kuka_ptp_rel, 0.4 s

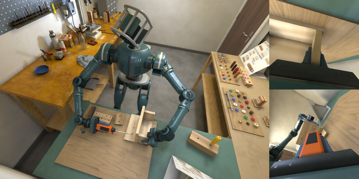R joints 57 30 -80 57 -11 64 -62, 538 -43 101, -1 100 -1, 63 -1 -77, 42. L joints 69 48 -78 71 -64 69 103, 538 220 78, 0 -62 -78, 100 0 0, 18. Torso joints 389. Base. Camera 910 203 978, -66 -13 -74, -24 97 5

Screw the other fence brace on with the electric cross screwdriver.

R: PTP_REL {A1 0.14, A2 -0.37, A3 -0.01, A4 -0.24, A5 -0.04, A6 -0.12, A7 0.11}
R: GRIP(31.8)
L: GRIP(1.3)
